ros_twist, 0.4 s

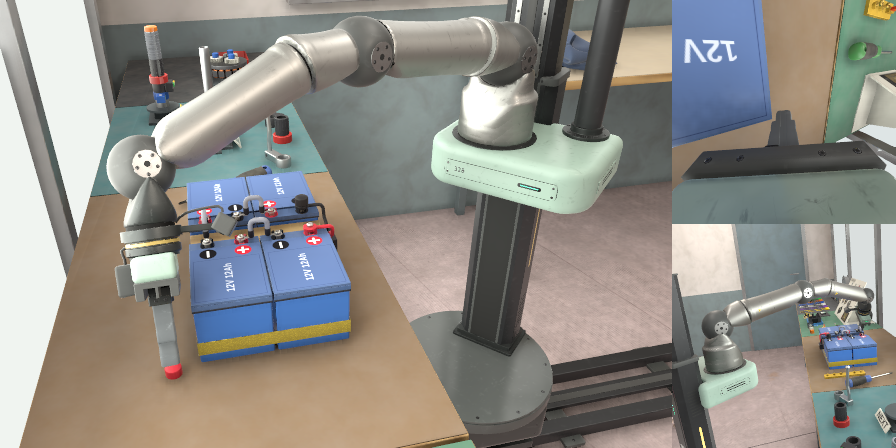R 821 -77 832, 31 38 -87, 53 69 49, 0. Camera 1133 392 1312, -70 -51 -50, -58 81 -1

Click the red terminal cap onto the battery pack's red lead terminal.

twist: {linear: {x: 0.000, y: -0.001, z: -0.054}, angular: {x: 0.00, y: 0.00, z: 0.00}}
gripper: {position: 0.000}
